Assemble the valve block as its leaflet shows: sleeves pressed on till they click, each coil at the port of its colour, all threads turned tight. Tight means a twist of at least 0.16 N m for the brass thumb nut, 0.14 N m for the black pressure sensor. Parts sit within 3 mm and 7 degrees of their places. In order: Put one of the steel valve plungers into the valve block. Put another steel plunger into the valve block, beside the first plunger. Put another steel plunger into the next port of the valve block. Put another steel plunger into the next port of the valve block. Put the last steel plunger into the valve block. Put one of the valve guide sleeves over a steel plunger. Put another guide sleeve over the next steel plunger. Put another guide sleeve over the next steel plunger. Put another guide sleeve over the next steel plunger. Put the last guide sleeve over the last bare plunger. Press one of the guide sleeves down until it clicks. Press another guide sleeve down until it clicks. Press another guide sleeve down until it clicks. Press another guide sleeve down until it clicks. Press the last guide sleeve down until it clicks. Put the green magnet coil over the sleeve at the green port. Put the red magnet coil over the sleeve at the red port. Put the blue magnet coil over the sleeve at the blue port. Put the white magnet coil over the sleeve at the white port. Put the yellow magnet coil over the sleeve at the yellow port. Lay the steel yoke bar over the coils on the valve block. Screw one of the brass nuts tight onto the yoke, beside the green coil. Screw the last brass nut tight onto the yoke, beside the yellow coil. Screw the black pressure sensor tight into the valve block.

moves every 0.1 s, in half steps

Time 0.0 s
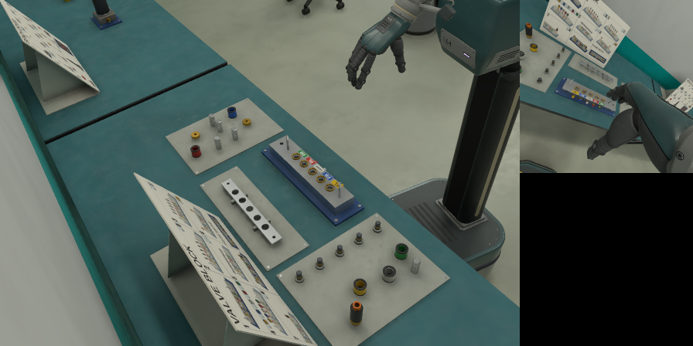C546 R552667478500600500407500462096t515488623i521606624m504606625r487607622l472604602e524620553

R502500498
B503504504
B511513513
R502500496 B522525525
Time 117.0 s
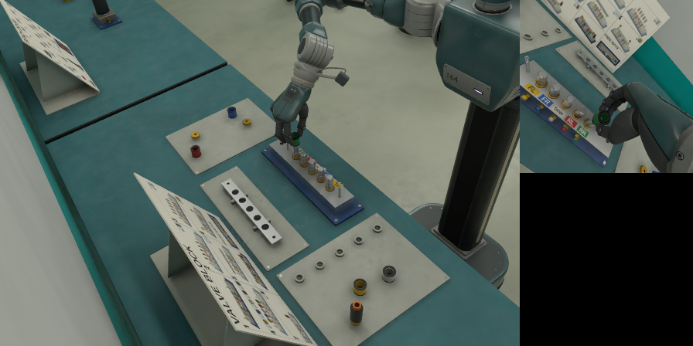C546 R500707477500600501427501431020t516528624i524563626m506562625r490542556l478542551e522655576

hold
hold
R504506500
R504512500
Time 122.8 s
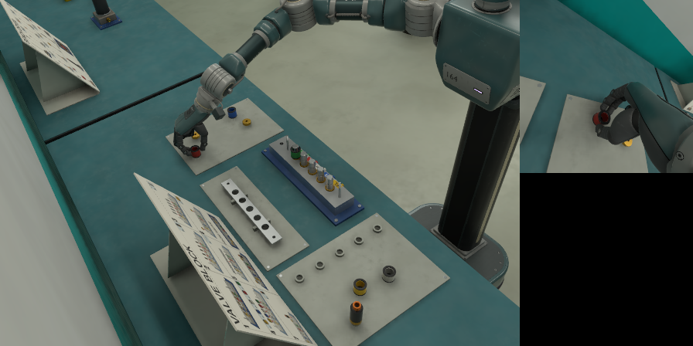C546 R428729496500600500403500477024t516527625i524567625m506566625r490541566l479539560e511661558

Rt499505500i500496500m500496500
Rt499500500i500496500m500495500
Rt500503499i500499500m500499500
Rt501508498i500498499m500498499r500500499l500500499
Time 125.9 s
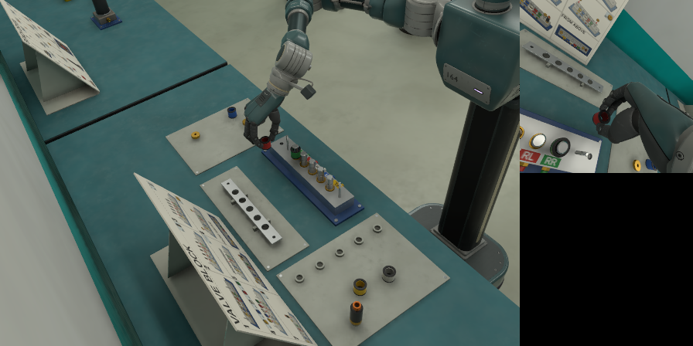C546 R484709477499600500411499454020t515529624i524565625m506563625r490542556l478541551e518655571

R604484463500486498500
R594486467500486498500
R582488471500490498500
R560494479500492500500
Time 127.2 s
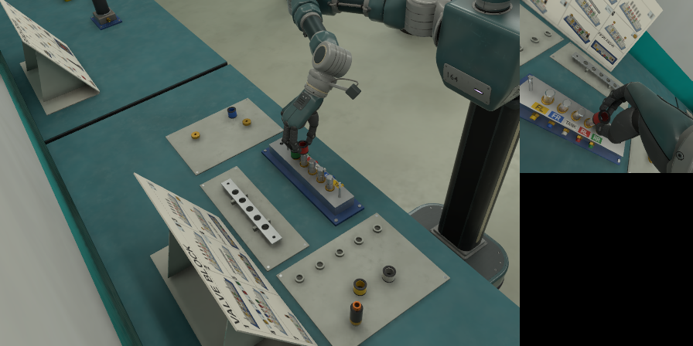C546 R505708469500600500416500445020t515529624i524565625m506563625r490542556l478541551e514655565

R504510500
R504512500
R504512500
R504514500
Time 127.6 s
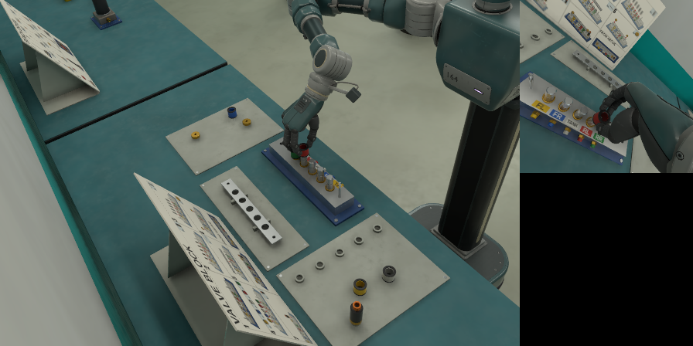C546 R506710470500600500416500445020t515529624i524565625m506563625r490542556l478541551e514656565

R504518500
R502524500
R502528500e500500498
R502524498e500502500
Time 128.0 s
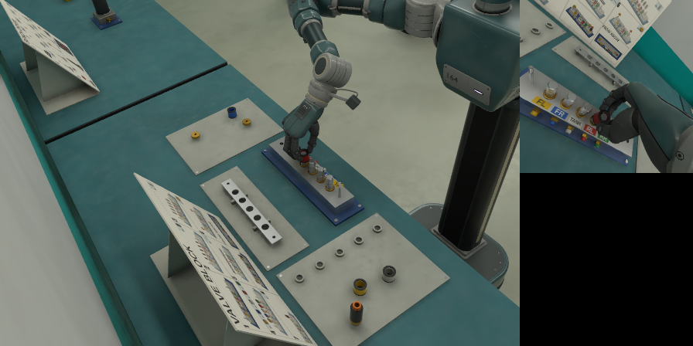C546 R506716470500600500416500445020t515529624i524565625m506563625r490542556l478541551e514657565

R502518498
R504514500
R504510500
R502504500
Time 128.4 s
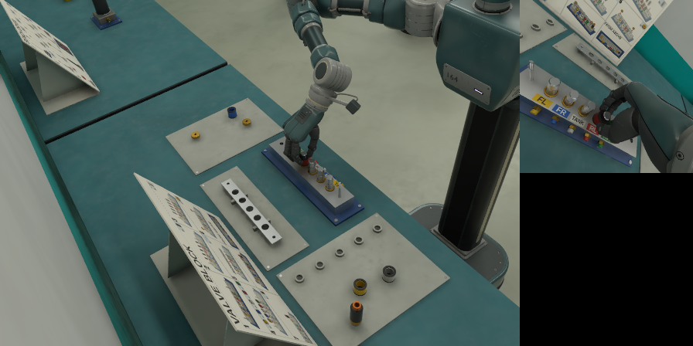C546 R506719470500600500416500445020t515529624i524565625m506563625r490542556l478541551e514659565

hold
hold
Rt500508498i500496499m500496498r500501500
R502498500t500503500i500499500m500499500
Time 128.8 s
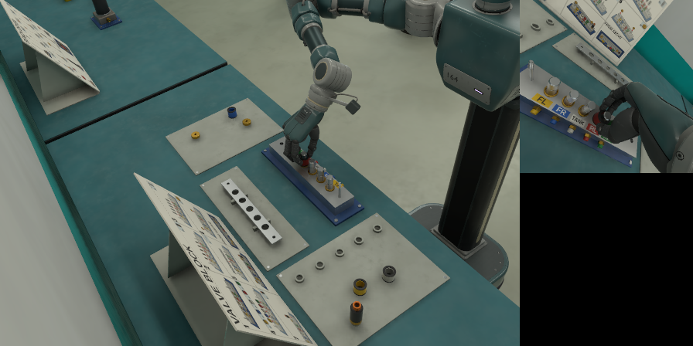C546 R506719470500600500416500445020t515529624i524565625m506563625r490542556l478541551e514659565

Rt500499500i500501500m500501500r500499500
R504494498t500499500m500501500r500499500
R504482498t500499500i500502500m500502500
R500470502t500498500i500503500m500502500
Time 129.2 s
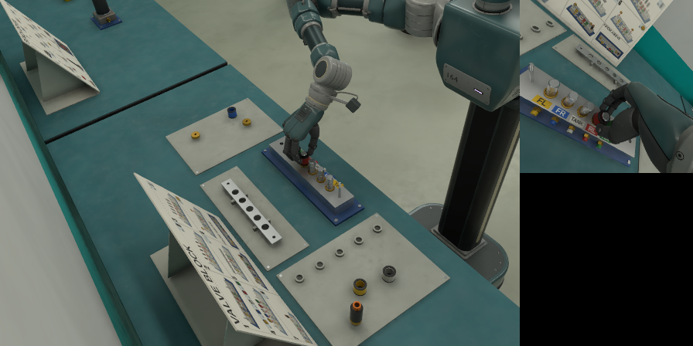C546 R506716470500600500416500445025t515527625i524567625m506566626r490542556l478541551e514658565

R484474526500504500500t500495500i500506500m500506500r500500501l500499501
R466484550500508500500t500490500i500510500m500511500r500499502l500499504
R449496570500514500500t500490500i500509500m500511500r500499506l500499503
R439504579500518500500r500499504l501499506
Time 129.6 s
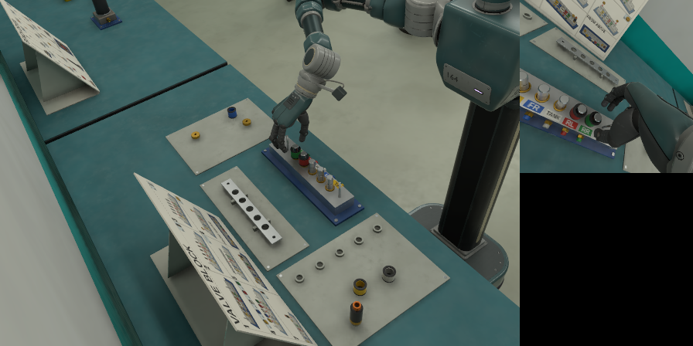C546 R497714481500600500412500452045t515517625i524577625m506577626r490540561l478540555e520656574

R435508583500518500500l501499504
R437506585500518500500r500500502l501499504
R437506585500520500500l500500502
R437506583502520500500r500500502
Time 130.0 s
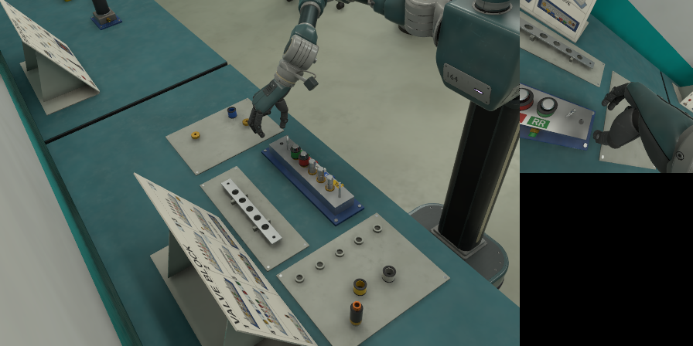C546 R483716499500600500407500464048t515515625i524578625m506579626r490540563l479539559e530655585

R437506583502518502500r500500502
R437506583500518502500r500500502
R437506585500520500500r500500502
R437506585500520500500
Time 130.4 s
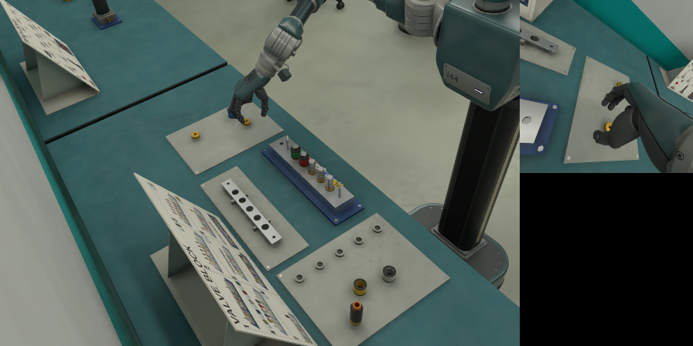C546 R470717517501600500403501477048t515515625i524578625m506579626r490540566l478539560e537654591

R437508583500520502500
R439510581500518502500
R445512574500516500500
R453514562500514500500
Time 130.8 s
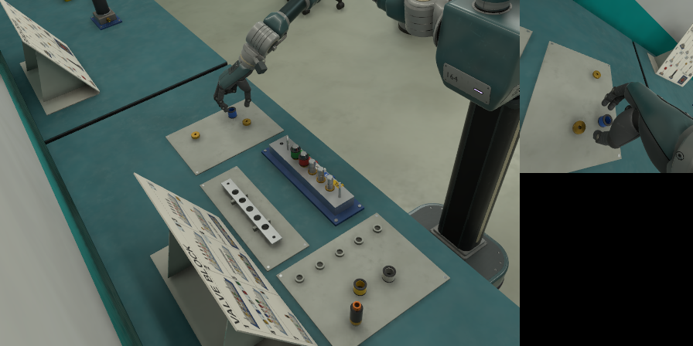C546 R457720533501600500401501490048t515515625i524578625m506579626r490540566l479539560e540654593

R468516544502512502500
R482518526502508502500
R494514510
R500508502
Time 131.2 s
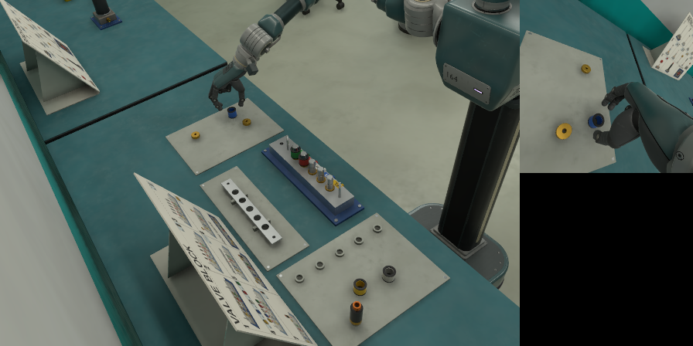C546 R453723538500600500400500494048t515515625i524578625m506579626r490540566l479539560e539654592

hold
hold
hold
R504510500t500506500i500495500m500495500
R504522500
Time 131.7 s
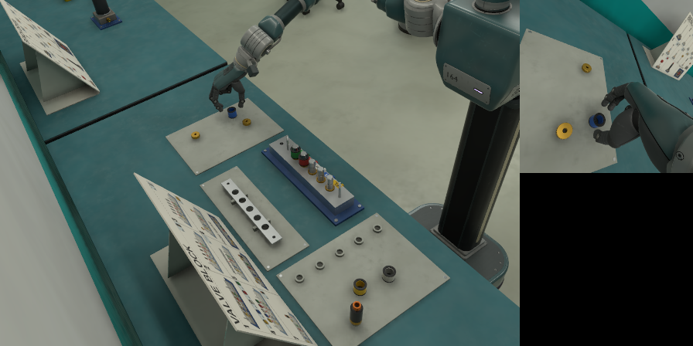C546 R453725538500600501400500494043t515518625i524576625m506576626r490540566l479539560e539654592

R504526500i500495500m500495500
R504520498t500505500i500495500m500495500
R504512498t500505500i500495500m500495500
Rt500505500i500495500m500495500
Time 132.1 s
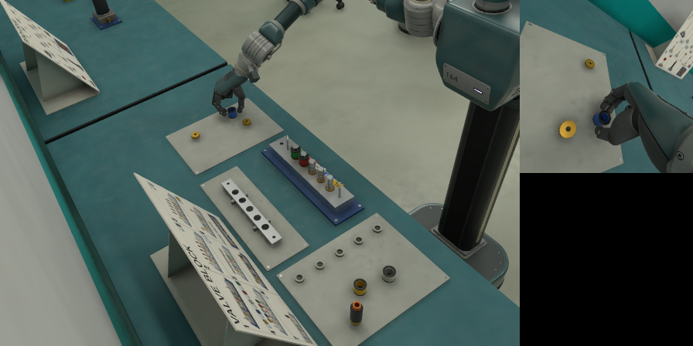C546 R453729538500600501400500494030t515524625i524569625m506569626r490540566l479539560e538655591

R502500500t500506500i500495500m500494500
Rt500506500i500495500m500494500
Rt500506500i500495500m500494500
Rt500502499i500499499m500499499
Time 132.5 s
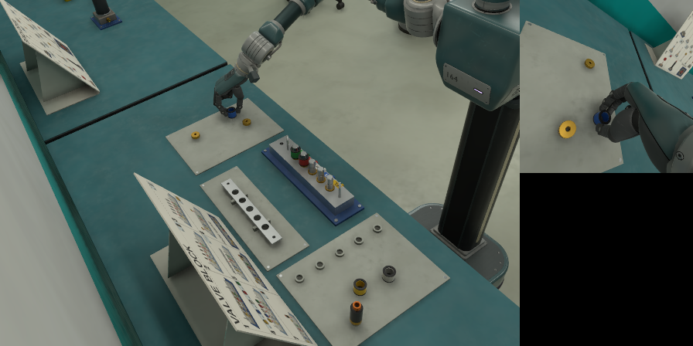C546 R453729538500600501400500494021t515528625i524565626m506564626r490540566l479539560e538655591

Rt500506498i499498499m500498498r500500499l500500499
Rt501511497i499496499m500496498r500500497l501500497
Rt501513496i499494499m500494498
Rr500500497l501501497
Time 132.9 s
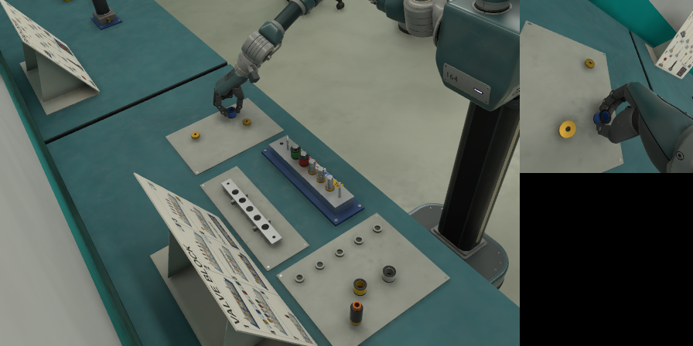C546 R453729538500600501400500494020t515530624i524565626m506564625r490540563l479539557e538655591

R502490498r500500497
R502480498i499493498r500500497l500500498
R504468500r500500497l500500498
R504464500
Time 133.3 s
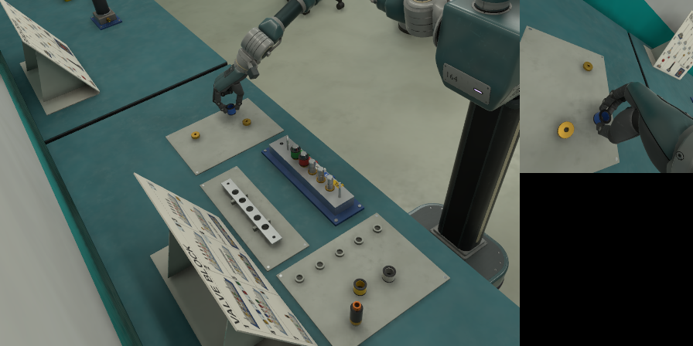C546 R453725538500600501400500494020t515530624i524565625m506564625r491540560l479540554e539654592

R502468500r500501497l500501498
R502478500
R502486500
Rr499501499l500501498
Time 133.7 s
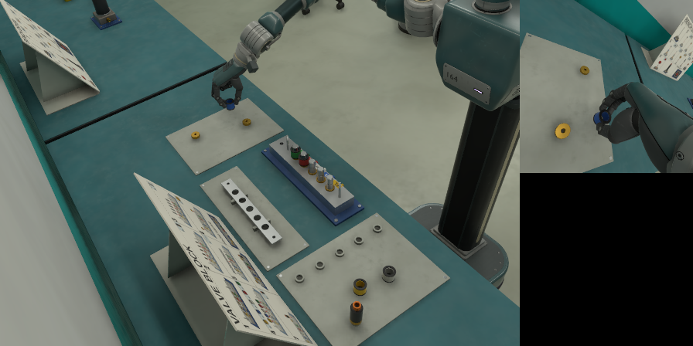C546 R453721538500600501400500494020t515530624i524565625m506564625r491541557l479541553e539654593

hold
hold
R504480496500498500500t501511497r500501499
R508460492500494500500
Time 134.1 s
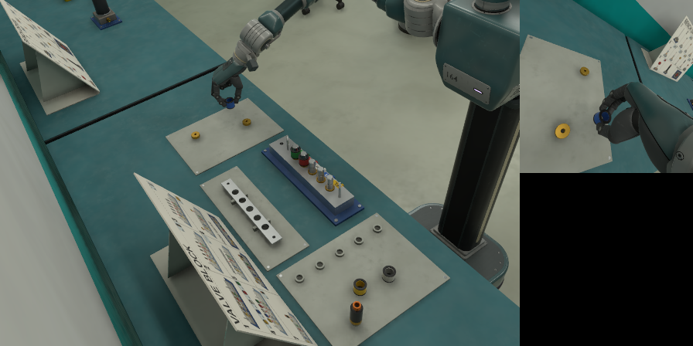C546 R453719538500600501400500493020t515530624i524565625m506564625r490542556l478542551e540654593

R518440478500492500500
R530432462500490500500
R545440442500488500500
R557456426500486500500
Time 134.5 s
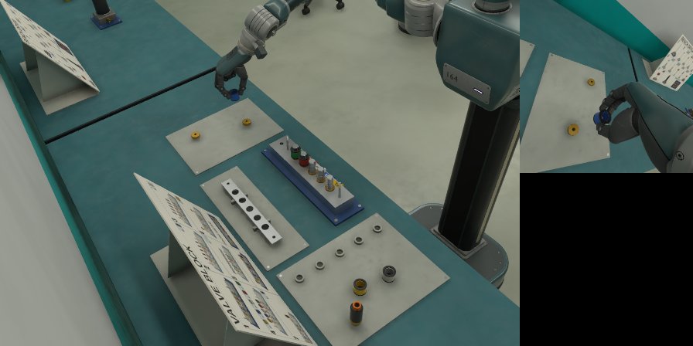C546 R460707529500600500401500486020t515530624i524565625m506564625r490542556l478542551e541653594

R563474417500484500500
R565484415500486500500
R565494417500486498500
R565498415500486500500
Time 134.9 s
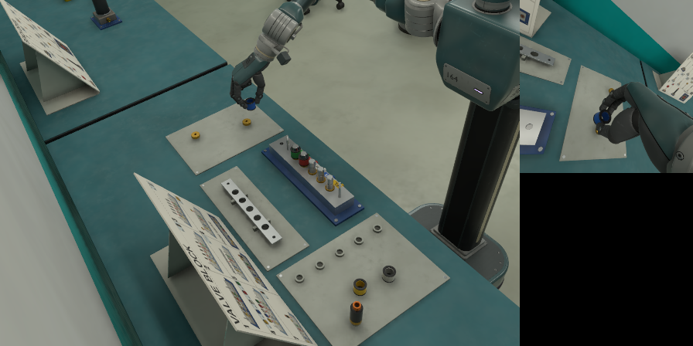C546 R473704511500600501403500475020t515530624i524565625m506564625r490542556l478542551e537653591

R567500415500486500500
R567498415500486500500
R565498415500486498500
R565498415500486498500e452504458
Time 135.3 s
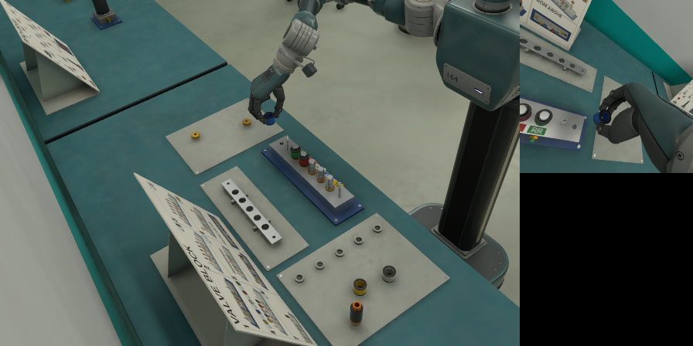C546 R486704493500600501406500466020t515530624i524565625m506564625r490542556l478542551e529656584

R565500413500486500500
R565498413498486500500
R567500415500484500500
R567498415500484500500
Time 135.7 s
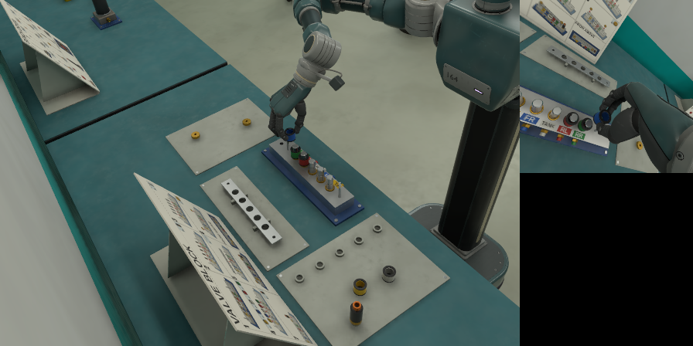C546 R500704475500600501410500456020t515530624i524565625m506564625r490542556l478542551e518657571

R567498415500486500500
R563500417500486500500
R559502425500488500500e463506420
R551506436498490500500e473502432
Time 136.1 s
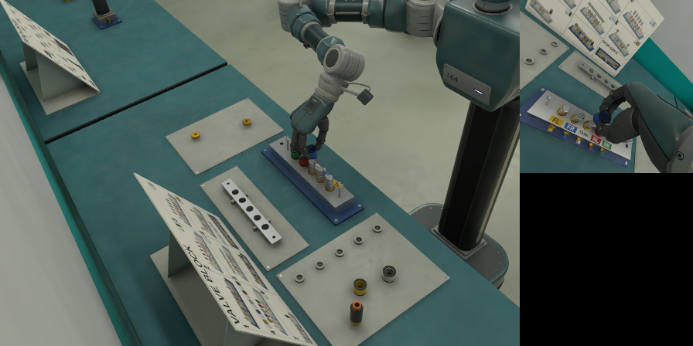C546 R512704459500600500415500448020t515530624i524565625m506564625r490542556l478542551e509659553

R534510456498492500500e484504456
R520514476e494512474
R510514490
R506510496
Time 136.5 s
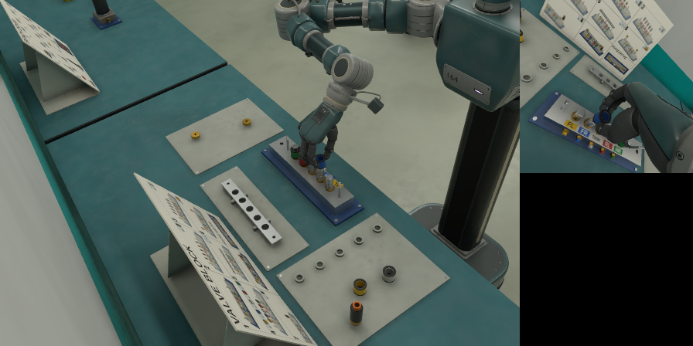C546 R515707454500600500416500445020t515530624i524565625m506564625r490542556l478542551e506661546

hold
R502500500
hold
hold
R504506500
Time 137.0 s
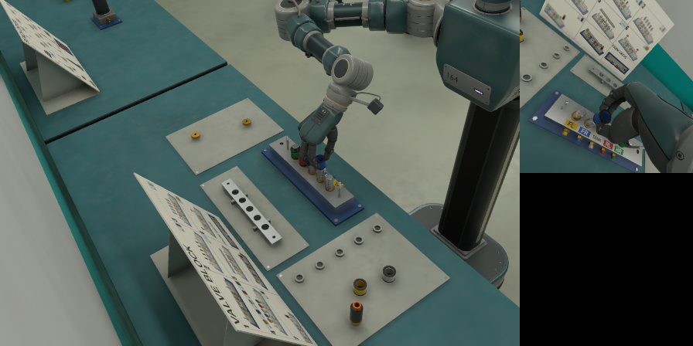C546 R515708454500600500416500445020t515530624i524565625m506564625r490542556l478542551e506661546

R504514500
R504516500
R504514500
R504514498
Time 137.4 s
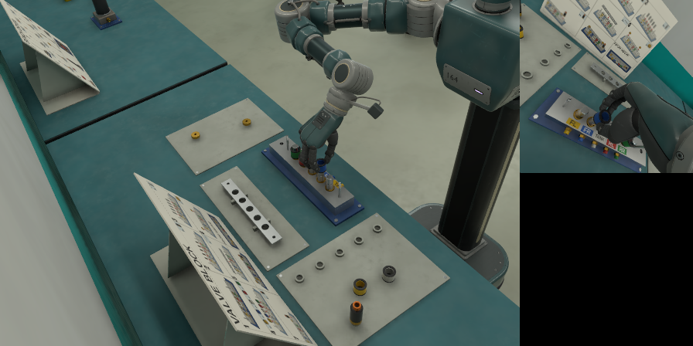C546 R516711454500600500416500445020t515530624i524565625m506564625r490542556l478542551e507663546

R502518498
R502524500
R502528500
R502524500
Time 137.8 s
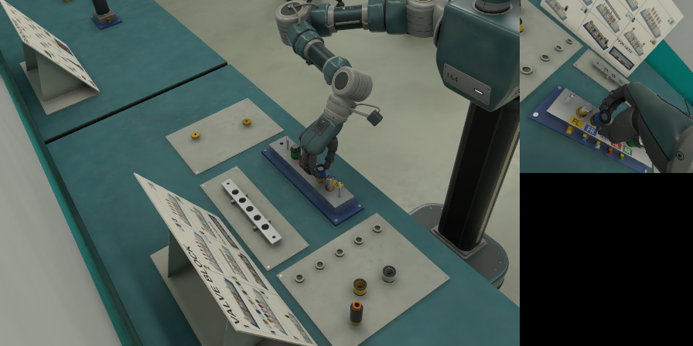C546 R516716454500600500416500445020t515530624i524565625m506564625r490542556l478542551e507665546

R504520500
R504514500
R502510498
hold
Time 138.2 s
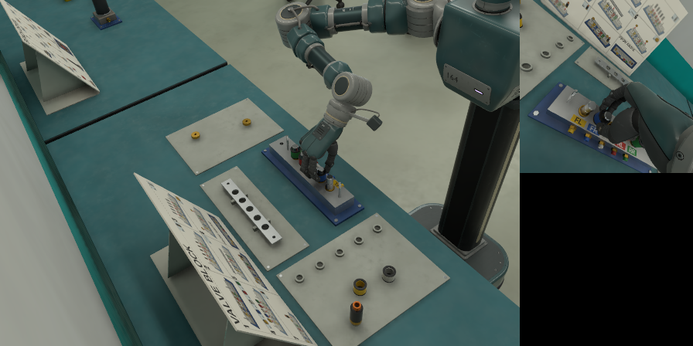C546 R516719454500600500416500445020t515530624i524564625m506564625r490542556l478542551e507667546

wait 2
R504498500t500505499i499497499m500497499
Rt501500500i500499500m500499500
Rt500499500i500501500m500501500
R502496500t500499500i500502500m500502500
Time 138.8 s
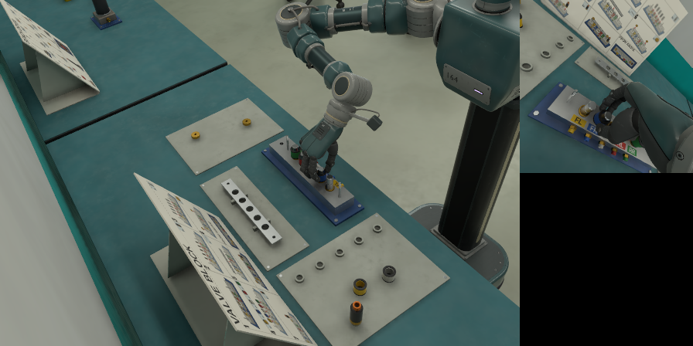C546 R516719454500600500416500445023t515528624i524566625m506565625r490542556l478542551e507667546

R502482500t500498500i500502500m500503500
R504470494t500498500i500503500m500503500
R516474470502496500500t500492500i500508500m500508500r500500503l500499503
R529484442502492500500t500489500i500511500m500511500r500499504
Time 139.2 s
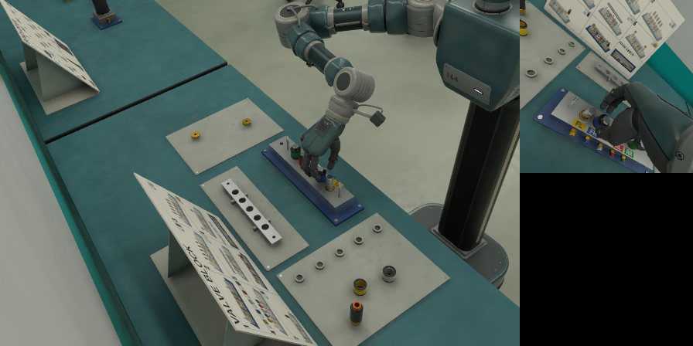C546 R517714451500600500417500444035t515522624i524572625m506572625r490542558l478541552e506665543

R537496418500490500500r500497505l501498506
R543504406500488500500r500499505
R547508402500486500500r500500504l500500503
R547508402500484500500r500501503l500500502
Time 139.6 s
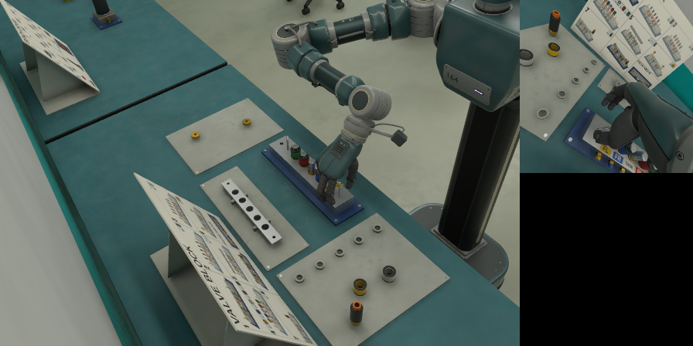C546 R526715431500600501423501437048t515515624i524578625m506578625r490540564l478540558e504668522

R547506402498484500500r500500502l500500502
R545506402498486500500r500500502
R545508402498486500500
R547508402500486500500
